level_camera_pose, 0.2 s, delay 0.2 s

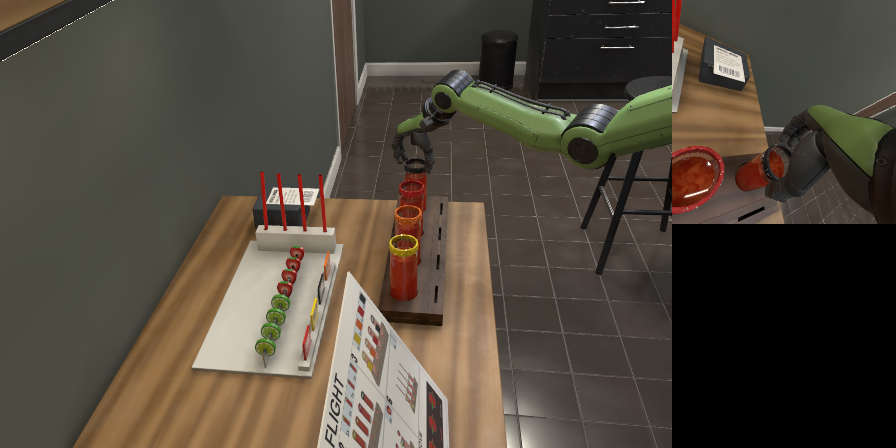R 142 651 1240, 8 99 6, -66 1 75, 63, tips 15 7 125, 24 86 125, 7 86 125, -10 41 65. Base. Camera 1644, -3 55 84, 100 6 0
R535663560508599506434501575063t500500500i500500500m500500500r500500500 B500500500

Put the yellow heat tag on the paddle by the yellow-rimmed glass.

R531654546502599512425494566064t500499500
